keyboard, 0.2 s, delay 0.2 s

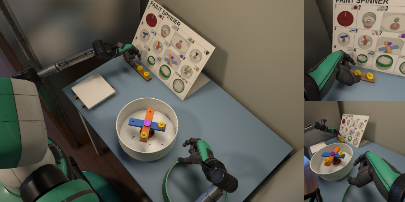R 121 923 366, -61 77 21, 32 0 95, 27, tips 15 18 124, 15 75 125, 6 43 74, -10 40 66, -22 39 60. L -64 1022 873, 56 80 -20, -34 0 -94, 23, tips 15 -20 124, 15 -73 125, 7 -43 74, -10 -40 66, -21 -39 60. Base. Camera 1096, 1 85 53, 100 -1 0

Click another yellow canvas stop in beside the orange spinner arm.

L> d2 f11
